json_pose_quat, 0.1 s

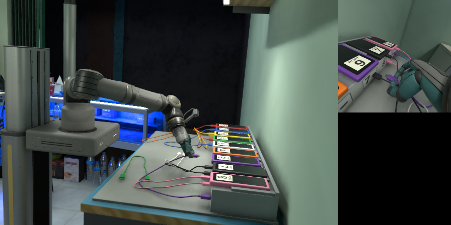R 543 -132 926, 50 0 -86, 2 -100 1, 0, tips 15 32 90, 15 54 91, 6 37 53. Base. Camera 618 -1150 1250, -16 97 -17, 98 17 6
{"arm": {"position": [0.543, -0.132, 0.926], "rotation": [0.003, 0.965, 0.012, 0.260], "gripper": 0.000, "thumb": [0.015, 0.032, 0.090], "index": [0.015, 0.054, 0.091], "middle": [0.006, 0.037, 0.053]}, "base": [0.000, 0.000, 0.000]}

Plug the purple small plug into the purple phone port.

{"arm": {"position": [0.563, -0.136, 0.924], "rotation": [0.012, 0.967, -0.006, 0.256], "gripper": 0.001, "thumb": [0.016, 0.038, 0.087], "index": [0.016, 0.048, 0.088]}}
